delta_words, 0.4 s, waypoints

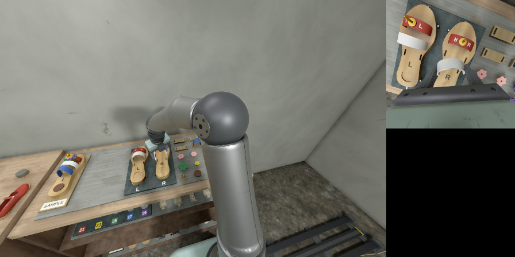R -183 528 479, -12 98 18, 77 -3 63, 67. Base. Camera 624, 0 60 80, 100 0 0

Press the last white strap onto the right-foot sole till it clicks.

R left 3 up 2 away 13 tipaway 16 cw 11 tipleft 10 close 17 B500501500
